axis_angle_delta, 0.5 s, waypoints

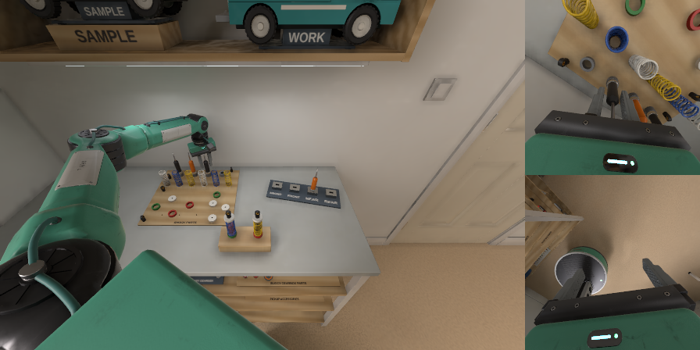R 413 -428 145, 0 0 -100, 0 -100 0, 110. L 622 649 78, 0 0 -100, -87 49 0, 30. Base. Head 31 41. Camera 127 43 660, 64 38 -66, 51 -86 0

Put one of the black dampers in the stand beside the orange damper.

right position: 0.0 0.0 0.0; rotation: 0.39 -0.92 -0.05 0.1
left position: 0.0 0.1 1.5; gripper: 0.0
base: 0.0 0.0 0.0
head: -0.2 0.0
